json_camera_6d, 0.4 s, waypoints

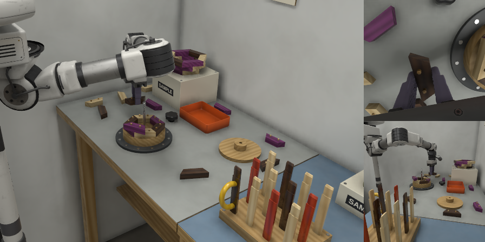R -172 -81 1514, -5 88 48, 38 46 -80, 25. Base. Camera 1587, 5 -88 -47
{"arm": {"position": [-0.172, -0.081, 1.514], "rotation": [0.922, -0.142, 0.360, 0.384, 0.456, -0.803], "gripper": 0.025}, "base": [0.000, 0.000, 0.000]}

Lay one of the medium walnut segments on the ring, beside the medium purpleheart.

{"arm": {"position": [-0.177, -0.084, 1.453], "rotation": [0.654, -0.327, 0.682, 0.754, 0.345, -0.558], "gripper": 0.000}, "base": [0.000, 0.000, 0.000]}
